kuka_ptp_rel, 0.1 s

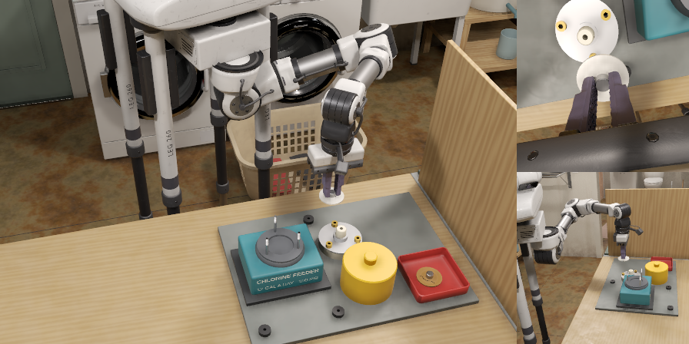R joints -71 106 71 125 66 95 -40, 602 27 158, 0 -1 -100, -31 -95 0, 14. Torso joints 592. Base. Camera 1411 -679 1110, -64 41 -65, 54 84 0

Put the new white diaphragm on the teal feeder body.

PTP_REL {A1 3.45, A2 1.36, A3 0.25, A4 -1.26, A5 -0.83, A6 -0.47, A7 -2.31}
GRIP(0.4)
